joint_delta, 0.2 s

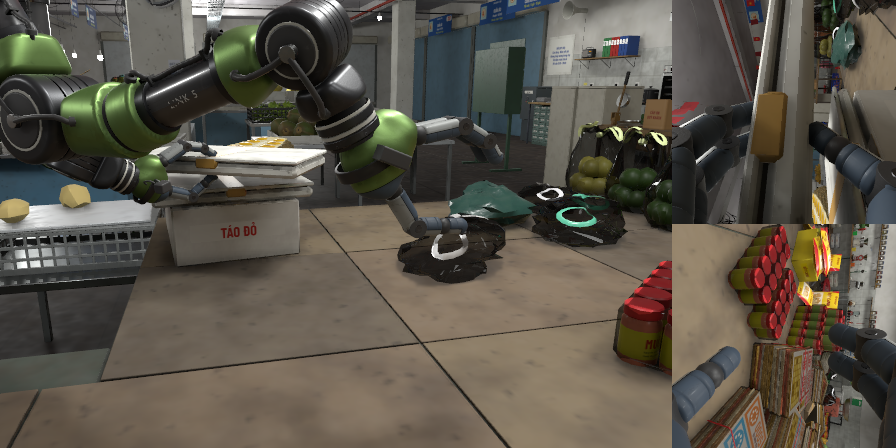R joints 37 26 83 18 -88 -39, 688 -531 271, 92 8 -37, 37 3 93, 65, tips 0 -41 145, 12 40 147, -12 40 147. L joints -69 -9 102 -59 -96 80, 413 8 231, 93 35 14, 8 18 -98, 30, tips 0 24 143, 12 -25 146, -12 -21 146. Torso joints 622. Camera 416 -1054 380, 22 94 -25, 97 -23 0

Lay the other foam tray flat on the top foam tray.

R500500500500500500501t500501500i500500500m500500500 L559539458498451527485t500479493i500519494m500521491
